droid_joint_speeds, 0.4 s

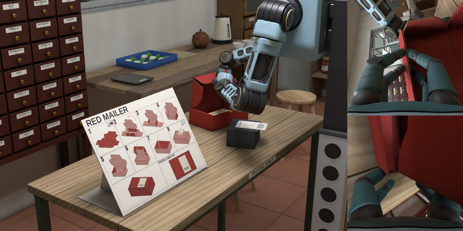R joints 41 32 -57 54 91 -64 -76, 518 -179 42, 0 56 -83, 21 81 55, 45, tips 19 -30 131, 19 31 132, -19 30 131, -19 -31 131. L joints 7 15 -50 92 -35 8 35, 450 -115 194, 57 -82 -1, 19 15 -97, 0, tips 19 8 130, 19 -6 129, -19 -5 129, -19 9 130. Torso joints 813. Base. Camera -544 1693 739, 54 -78 -33, -83 -56 -1

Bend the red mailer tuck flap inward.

[-0.01, 0.02, 0.00, 0.03, 0.00, 0.00, 0.01, 0.60, 0.000, 0.000, 0.000, 0.000, 0.000, 0.000, 0.000, 0.000, 0.000, 0.000, 0.000, 0.000, 1.33, 0.41, -1.07, 0.48, 1.53, -0.98, 0.47, 0.99, 0.000, 0.016, 0.005, 0.000, -0.029, 0.011, 0.000, -0.026, 0.011, 0.000, 0.031, 0.013, 0.000, 0.000, 0.000, 0.000]
